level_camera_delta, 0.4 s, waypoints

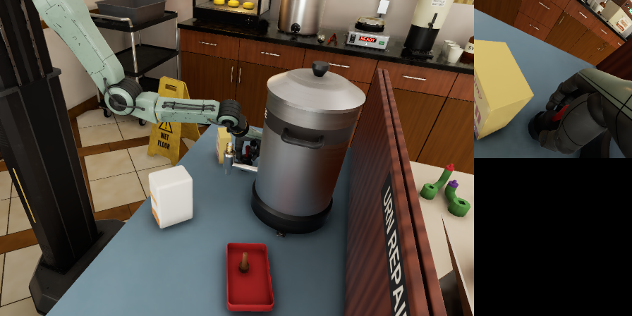R 88 677 1001, 0 100 0, 74 0 67, 37, tips 20 28 149, 31 84 150, 8 84 150, -13 48 80. Camera 726, 4 56 83, 100 -7 0

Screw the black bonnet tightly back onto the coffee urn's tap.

R500500500500500500478t502523494i499486497m500486496r500500497
